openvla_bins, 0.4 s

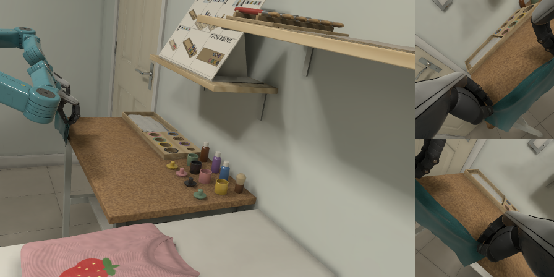R -563 -70 1529, -15 94 31, 87 -3 50, 0, tips 15 43 122, 21 55 125, 4 56 124. L -649 -156 1678, -15 94 32, -87 3 -49, 0, tips 16 -41 123, 21 -53 125, 4 -52 124. Base. Camera 563, 15 -94 -32

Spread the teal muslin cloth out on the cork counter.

143 128 137 128 128 128 0 128 128 128 128 128 128 128 128 128 147 130 141 128 128 128 0 128 128 128 128 128 128 128 128 128 128 128 128
